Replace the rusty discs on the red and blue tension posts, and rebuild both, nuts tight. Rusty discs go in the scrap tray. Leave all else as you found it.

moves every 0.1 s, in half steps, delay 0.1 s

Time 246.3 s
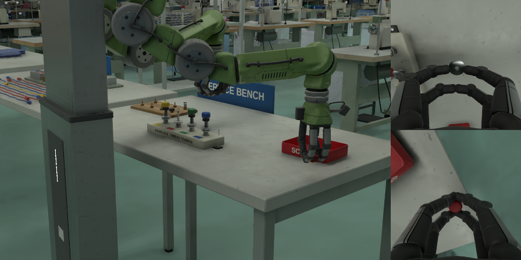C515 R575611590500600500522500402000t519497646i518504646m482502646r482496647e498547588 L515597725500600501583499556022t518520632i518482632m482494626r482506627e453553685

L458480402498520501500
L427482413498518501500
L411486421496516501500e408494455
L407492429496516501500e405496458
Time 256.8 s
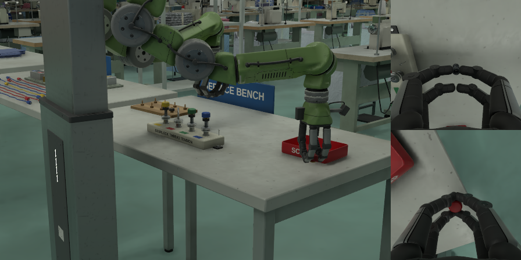C515 R575611590500600500522500402000t519497646i518504646m482502646r482496647e498547588 L514598724500600501581500558008t519512631i518488630m482492629r482509628e450552682

L460478403498520499500
L432480413498520499500
L416484424496520501500
L411490430497518503500
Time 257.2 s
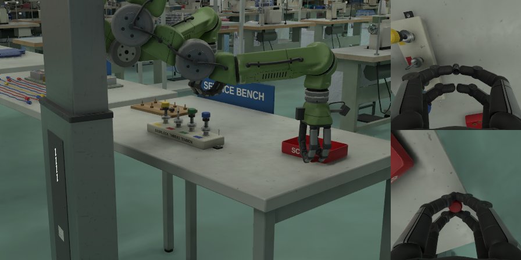C515 R575611590500600500522500402000t519497646i518504646m482502646r482496647e498547588 L505593705501600501589499546008t519512631i518488630m482492629r482509628e434550673

L415498435499518502500
L428512444498514501500
L445524460498510501500
L466530476
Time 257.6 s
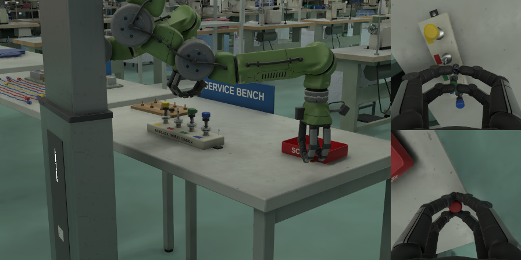C515 R575611590500600500522500402000t519497646i518504646m482502646r482496647e498547588 L490593694501600501593499536008t519512631i518488630m482492629r482509628e420549667

L485528492499504502500
L497518497
hold
hold
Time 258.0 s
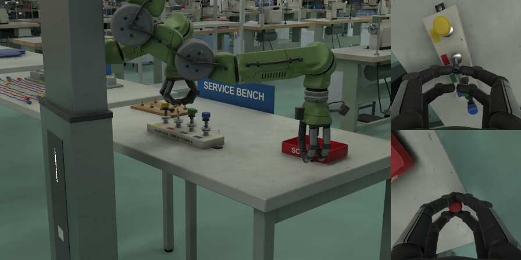C515 R575611590500600500522500402000t519497646i518504646m482502646r482496647e498547588 L486598691500600500594500533008t519512631i518488630m482492629r482509628e415551666

L498498501
hold
L496502501
L496504501
L499506502
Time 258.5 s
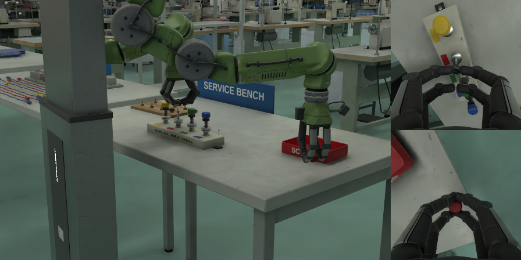C515 R575611590500600500522500402000t519497646i518504646m482502646r482496647e498547588 L486599691500600500594500533008t519512631i518488630m482492629r482509628e415551666

L498508501
L498510501
L498512499
L498526501
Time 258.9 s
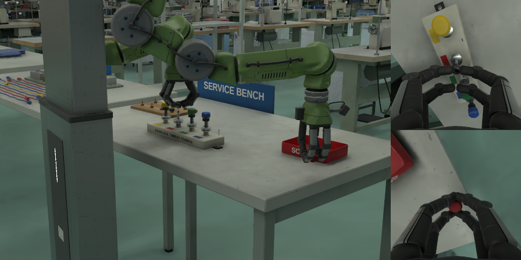C515 R575611590500600500522500402000t519497646i518504646m482502646r482496647e498547588 L486600691500600500594500533008t519512631i518488630m482492629r482509628e415552666

L500540500i500503499
L498542501t500499500i500501500
L498534501t500501500i500499500m500499500r500501500
L498518499t500502500m500498500r500502500
